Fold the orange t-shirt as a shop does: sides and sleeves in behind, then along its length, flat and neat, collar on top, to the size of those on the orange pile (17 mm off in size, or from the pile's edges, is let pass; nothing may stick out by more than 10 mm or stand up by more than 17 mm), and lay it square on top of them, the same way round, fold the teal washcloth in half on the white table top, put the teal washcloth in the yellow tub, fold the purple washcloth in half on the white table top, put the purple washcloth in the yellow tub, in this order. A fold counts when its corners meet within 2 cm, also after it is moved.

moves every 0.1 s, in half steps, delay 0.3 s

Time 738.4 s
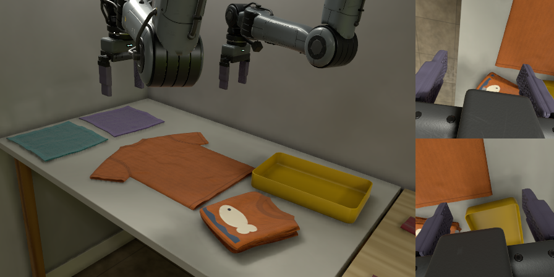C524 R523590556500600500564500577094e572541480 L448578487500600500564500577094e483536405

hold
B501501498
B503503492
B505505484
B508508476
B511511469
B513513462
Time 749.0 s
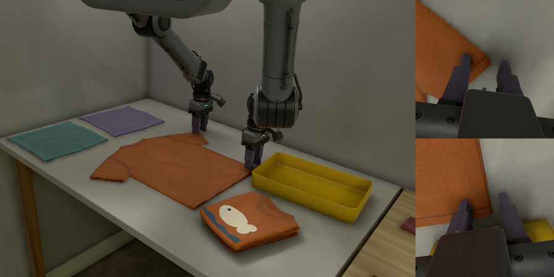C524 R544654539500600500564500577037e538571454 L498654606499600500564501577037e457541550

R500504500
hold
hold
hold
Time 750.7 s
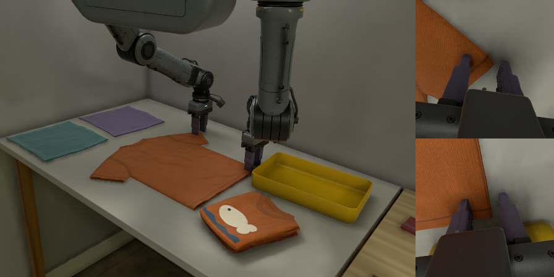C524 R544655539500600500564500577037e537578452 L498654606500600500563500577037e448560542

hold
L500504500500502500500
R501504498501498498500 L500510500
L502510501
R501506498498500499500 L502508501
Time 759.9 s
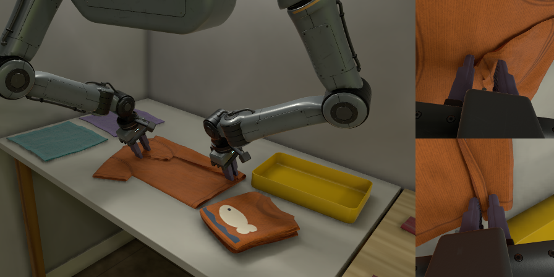C524 R525652516524592529559462571027e575566446 L451651549525592530559461571036e387566466

R483492480489500508500 L483494480488500510500
R482488477489500508500 L481490477489500508500
R481478477490500511500 L481478475488500510500
R479466476490500511500 L481464477488500510500
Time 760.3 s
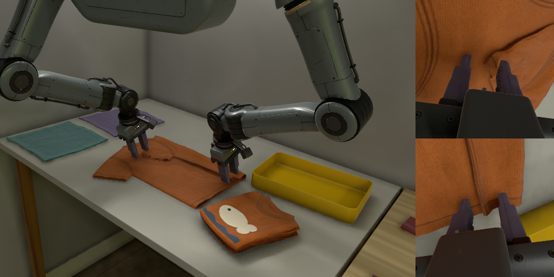C524 R523651513518596522561472574036e570568438 L449651546518596522561471574036e388566466

R481456477489500508500 L481454477488500510500
R481450477489500508500 L480450474488500510500
R479448476488500510500 L481450472488500510500
R479448476489500508500 L482450473489500508500
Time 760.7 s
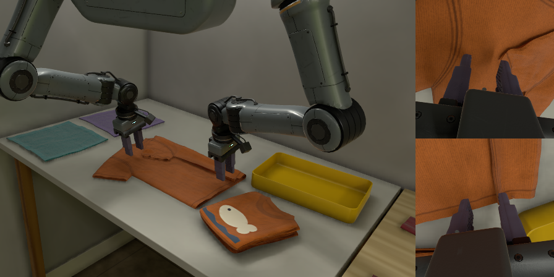C524 R519646508511598514563483576036e562570427 L445646541511598514563482576036e389565463

R480452481490500506500 L483452476491500509500
R485456486491500504500 L488456480492500507500
R486466488493500505500 L490466484493500505500
R491476491495500504500 L495476488495500504500
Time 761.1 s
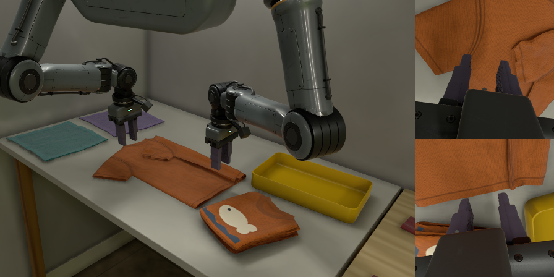C524 R514634503504600506564493577036e549571418 L440634535505600505564493577036e397563454

R496488495 L498486495
L498496499
hold
hold
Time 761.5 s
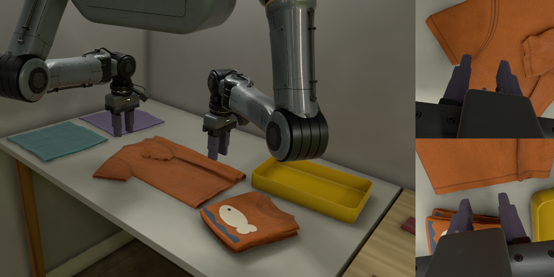C524 R511626500500600500564500577036e541571414 L438626531500600501564499577036e400562450

R492502489 L493504492
R482506477 L482508482
R468516461501500498500 L465516462501500498500
R457526449504500497500 L454526450504500497500
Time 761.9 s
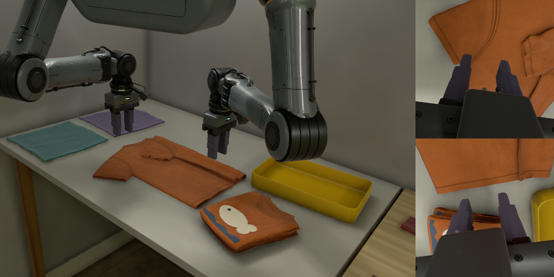C524 R511626500500600500564500577036e541571414 L438626531500600501564500577036e400562450

R453538442504500497500 L450538448504498497500
R454546445504500497500 L453546451504500497500e441452479
R465554455504500497500 L462554460504500497500e437462497
R472560463503500499500 L469560468504500497500e447474507
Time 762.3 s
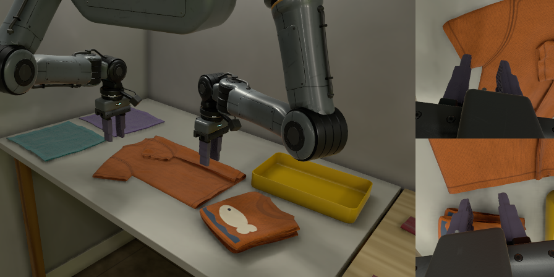C524 R503630490502600502564498577036e557569417 L430631522501600502564498577036e392552441

R478566473503500499500 L479564476502500496500e468490510
R485568481 L485564481502500496500
R491552491 L491550491
R496532494500500500500 L496532495
